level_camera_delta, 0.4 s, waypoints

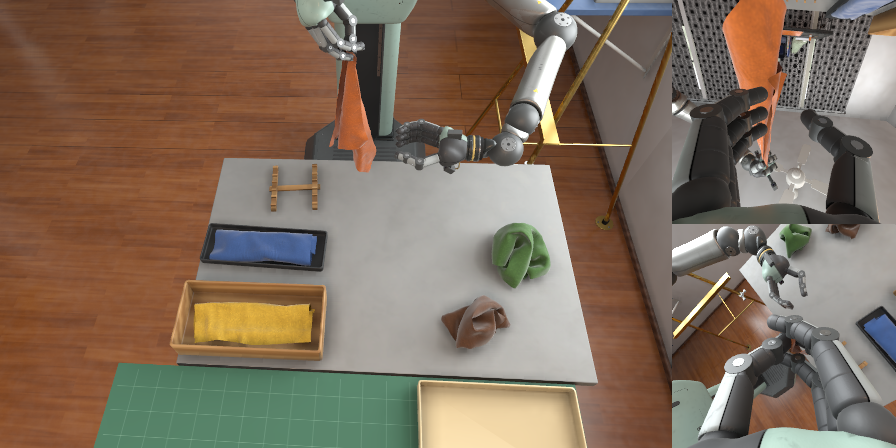R 7 653 846, 56 81 -18, -59 25 -77, 0, tips 0 1 143, 23 -7 143, 0 15 149, -23 -4 143. L 125 888 786, -99 6 13, -13 0 -99, 36, tips 0 28 145, 23 -26 146, 0 -26 147, -23 -26 146. Base. Camera 1870, -3 84 54, 100 4 0

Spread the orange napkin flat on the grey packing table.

R500500498519528495500t500511493i500500500m500482494r500500499 L500500500500500500501t500500500i500501500m500499500r500500500 B500500500
